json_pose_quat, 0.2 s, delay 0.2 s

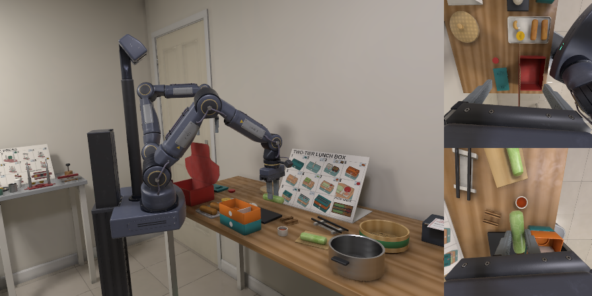R 522 -263 151, 1 -1 -100, -86 -50 0, 29. L 354 242 380, 0 0 -100, -94 -35 0, 110. Base. Camera 51 -1419 559, 22 96 -16, 97 -23 -5
{"right": {"position": [0.522, -0.263, 0.151], "rotation": [0.001, 0.867, -0.498, 0.004], "gripper": 0.029}, "left": {"position": [0.354, 0.242, 0.380], "rotation": [0.001, 0.823, -0.568, 0.002], "gripper": 0.110}, "base": [0.000, 0.000, 0.000]}

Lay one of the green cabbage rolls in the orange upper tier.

{"right": {"position": [0.455, -0.195, 0.162], "rotation": [0.000, 0.843, -0.537, 0.002], "gripper": 0.027}, "left": {"rotation": [0.001, 0.823, -0.568, 0.003]}}
